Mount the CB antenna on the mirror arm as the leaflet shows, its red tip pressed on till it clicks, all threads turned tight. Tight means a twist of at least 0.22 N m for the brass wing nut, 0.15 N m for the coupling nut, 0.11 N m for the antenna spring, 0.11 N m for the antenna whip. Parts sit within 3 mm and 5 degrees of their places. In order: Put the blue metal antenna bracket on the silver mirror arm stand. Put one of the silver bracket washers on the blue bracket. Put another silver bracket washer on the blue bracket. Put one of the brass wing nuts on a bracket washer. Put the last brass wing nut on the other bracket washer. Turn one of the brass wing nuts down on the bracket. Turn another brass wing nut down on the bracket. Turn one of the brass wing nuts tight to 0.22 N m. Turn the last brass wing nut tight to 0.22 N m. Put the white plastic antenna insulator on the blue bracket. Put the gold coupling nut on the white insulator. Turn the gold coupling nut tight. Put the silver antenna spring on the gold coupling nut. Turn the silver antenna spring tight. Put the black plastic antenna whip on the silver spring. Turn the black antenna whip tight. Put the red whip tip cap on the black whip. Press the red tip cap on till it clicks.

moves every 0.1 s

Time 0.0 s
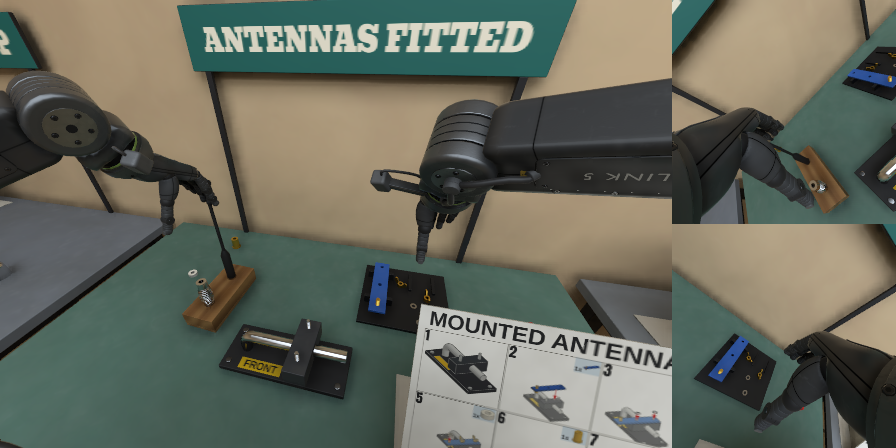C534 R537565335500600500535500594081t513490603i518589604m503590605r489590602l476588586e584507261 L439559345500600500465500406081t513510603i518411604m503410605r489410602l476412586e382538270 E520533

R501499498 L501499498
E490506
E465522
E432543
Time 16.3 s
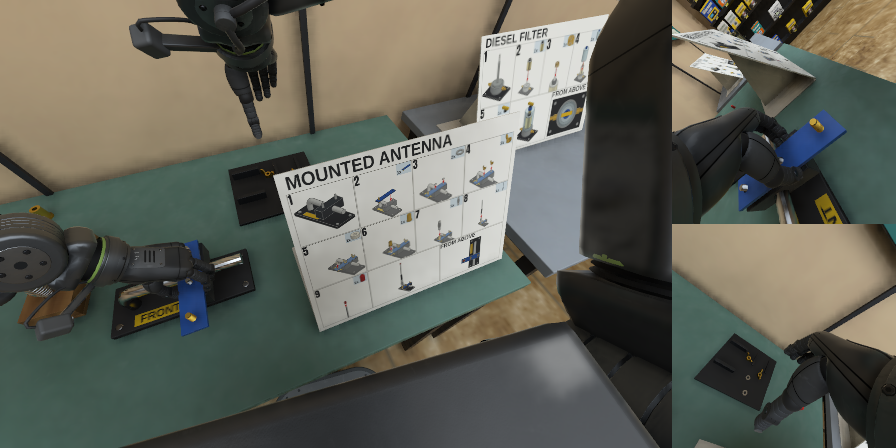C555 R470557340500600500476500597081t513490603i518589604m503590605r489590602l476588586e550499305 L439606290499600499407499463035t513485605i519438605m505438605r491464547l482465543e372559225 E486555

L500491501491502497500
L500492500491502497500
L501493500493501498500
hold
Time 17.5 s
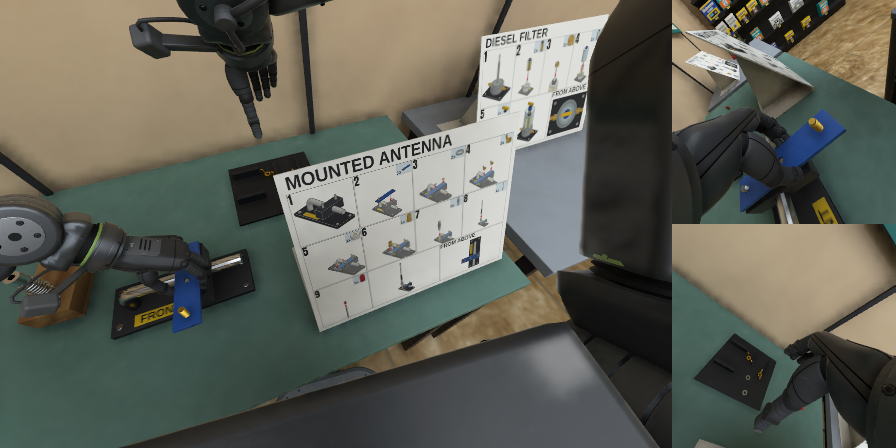C555 R470557340500600500476500597081t513490603i518589604m503590605r489590602l476588586e550499305 L439603290503599489407499464035t513485605i519438605m505438605r491464547l482465543e372560228 E486555

L502506498507500501500
L502508498507501502500
L502509498507500502500
L501508498506500502500
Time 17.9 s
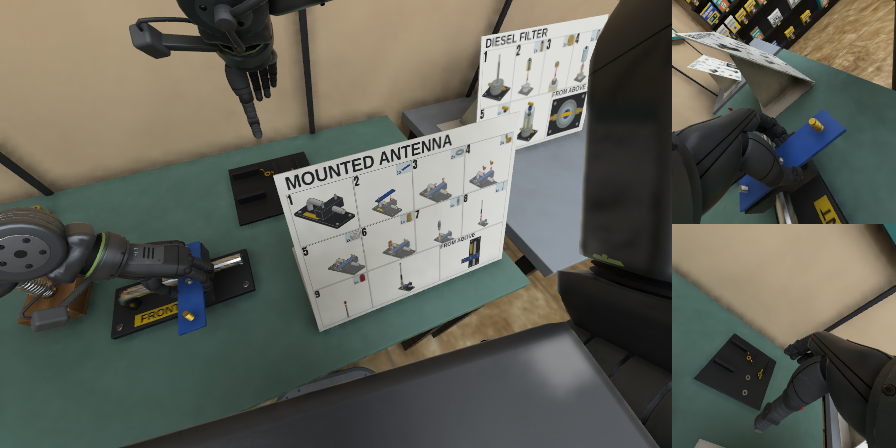C555 R470557340500600500476500597081t513490603i518589604m503590605r489590602l476588586e550499305 L439606290502600497406500465035t513485605i519438605m505438605r491464547l482465543e372560226 E486555

L501505498504500502500
hold
hold
hold
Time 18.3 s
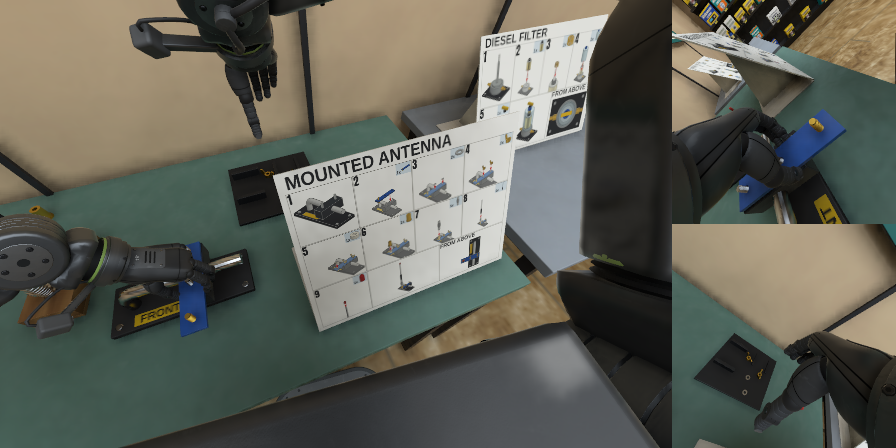C555 R470557340500600500476500597081t513490603i518589604m503590605r489590602l476588586e550499305 L439607290500600499406500465035t513485605i519438605m505438605r491464547l482465543e372560225 E486555

hold
L501501499t500488498i500506499m500506499
Lt500501500i500501500m500501500
Li500499500m500499500
Lt500501500i500498500m500498500
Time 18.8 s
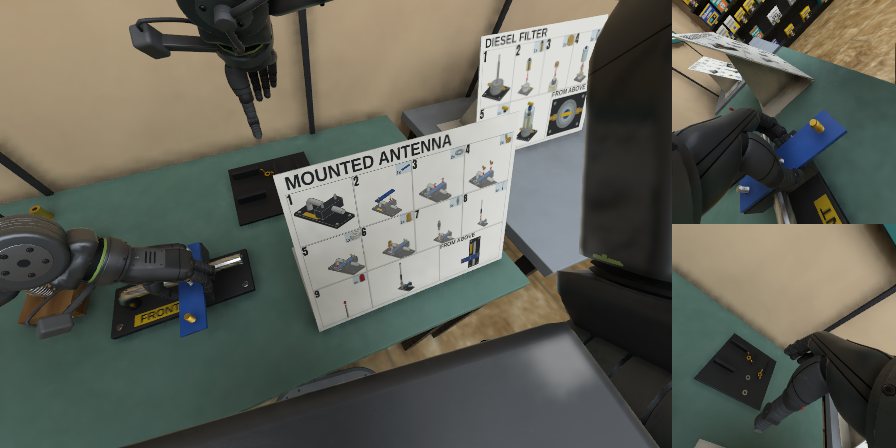C555 R470557340500600500476500597081t513490603i518589604m503590605r489590602l476588586e550499305 L439607290501600500406500465038t513488605i519437606m505437605r491464547l482465543e372560225 E486555

Lt500501500i500497500m500497500
Lt500502500i500497500m500497500
Lt500507499i500491499m500491500r500500502l500500501
Lt500508499i500490499m500490500r500501503l501502503
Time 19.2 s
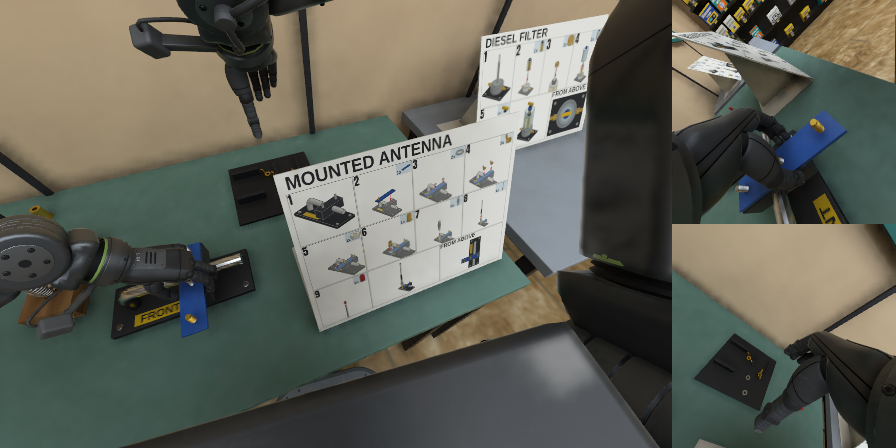C555 R470557340500600500476500597081t513490603i518589604m503590605r489590602l476588586e550499305 L439607290500600499406500465048t513491604i519431605m505431605r491464548l482465544e372560225 E486555

Lt500506500i500493500m500493500r500502506l500502504
Lt500502500l500501502
Ll500500501
Lr500500502l501500501
Li501501500
Lr500500502l500500501
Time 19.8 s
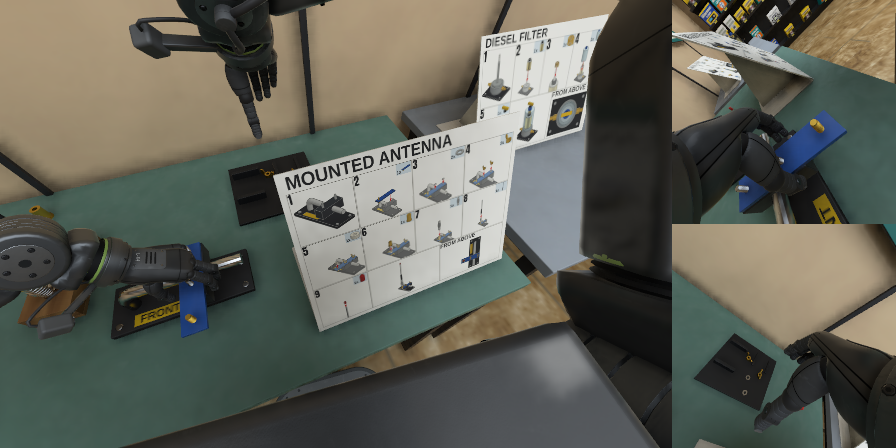C555 R470557340500600500476500597081t513490603i518589604m503590605r489590602l476588586e550499305 L439607290500600499406500465056t513495604i520426605m505426605r491466554l482467548e372560225 E486555

Ll500500501
Ll500500501
L501494499r500500501l500500501
L501486499l500500501
L501478499l501500501
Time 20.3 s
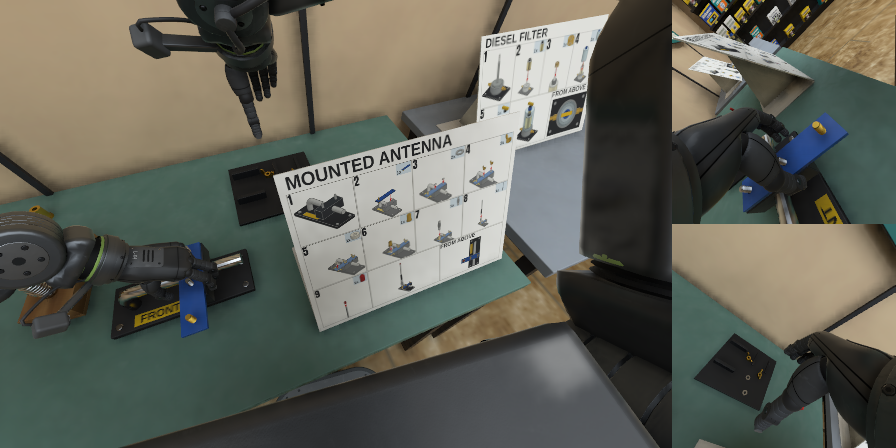C555 R470557340500600500476500597081t513490603i518589604m503590605r489590602l476588586e550499305 L439605290500600499406500465056t513495604i520427605m505426605r491466555l482467549e372559225 E486555

L501474499l501500501
L502477500
L501485500
hold
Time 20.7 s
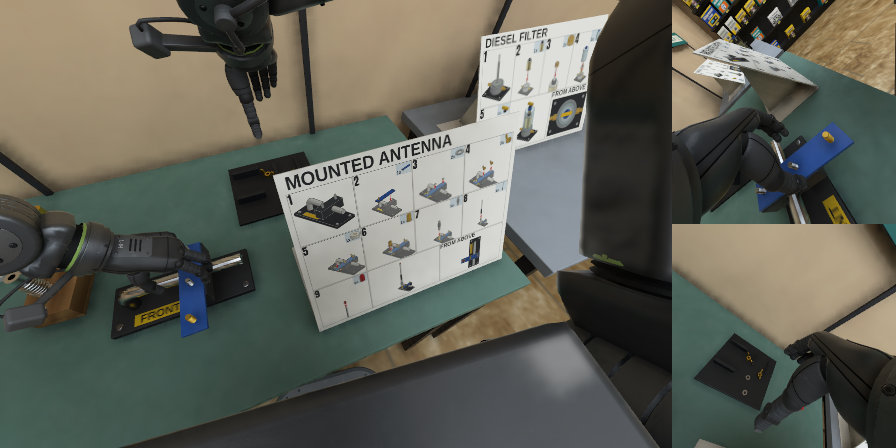C555 R470557340500600500476500597081t513490603i518589604m503590605r489590602l476588586e550499305 L439598290500600499406500465056t513495604i520427605m505426605r491466556l482467550e372558225 E486555

L501497499
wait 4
L501500500
hold
L502500500
hold
